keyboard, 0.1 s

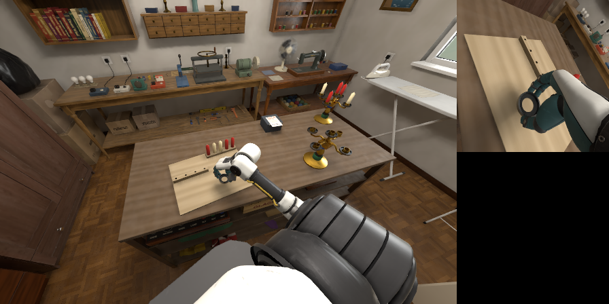R -21 612 421, 1 100 0, -89 1 46, 46, tips 15 15 124, 24 76 126, 6 76 125, -10 43 56, -22 42 51. Base. Head -37 46. Camera 696, 0 72 69, 100 0 0

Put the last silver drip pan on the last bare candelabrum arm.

> x15 thumb 0 -1 0 index 0 1 0
